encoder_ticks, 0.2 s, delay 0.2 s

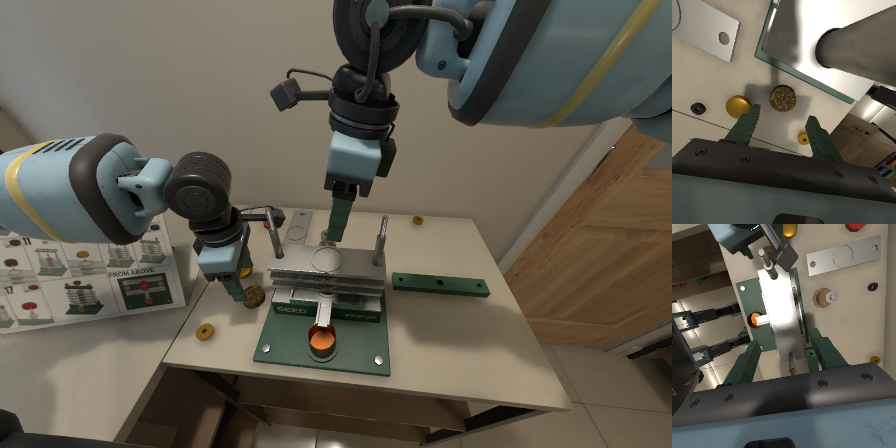R joints 141 14 -88 92 -65 87 -9, 446 27 247, 0 17 -99, 100 0 0, 68. L joints 130 49 -102 120 96 -85 -8, 435 209 81, -1 1 -100, -98 -20 0, 64. Torso joints 399. Base. Head 5 42. Camera 200 8 449, 74 7 -67, 9 -100 0
3652,2208,1052,3099,1306,3039,1941,68,3533,2602,886,3410,3145,1085,1952,64,399,0,0,2048,2106,2527

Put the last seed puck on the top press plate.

3665,2323,1072,3161,1330,3083,1904,68,3499,2601,851,3408,3095,1139,1930,64,400,0,0,2048,2106,2526
